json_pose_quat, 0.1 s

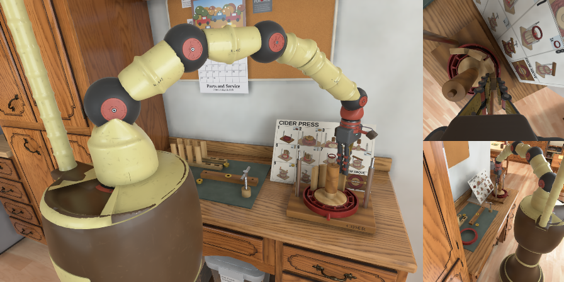R 662 -463 156, 0 1 -100, 93 -37 0, 11. Base. Camera -343 -541 699, 76 52 -39, 53 -84 -9
{"arm": {"position": [0.662, -0.463, 0.156], "rotation": [0.003, -0.826, -0.563, -0.004], "gripper": 0.011}, "base": [0.000, 0.000, 0.000]}

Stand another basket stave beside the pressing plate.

{"arm": {"position": [0.663, -0.463, 0.150], "rotation": [0.002, -0.826, -0.564, -0.005], "gripper": 0.007}}
